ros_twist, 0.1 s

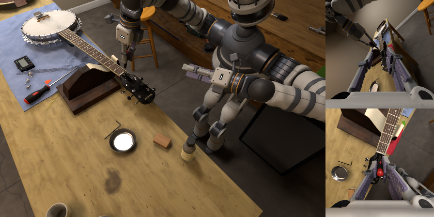R 519 -191 192, 15 -20 -97, -88 -47 -4, 13. L 398 31 216, 28 -95 -17, -66 -6 -75, 35. Camera 780 349 670, -37 -45 -81, -77 63 0

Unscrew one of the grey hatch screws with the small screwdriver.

right_twist: {linear: {x: 0.002, y: 0.005, z: -0.005}, angular: {x: -0.32, y: 0.39, z: 1.94}}
right_gripper: {position: 0.000}
left_twist: {linear: {x: 0.000, y: 0.000, z: 0.000}, angular: {x: 0.00, y: 0.00, z: 0.00}}
left_gripper: {position: 0.035}
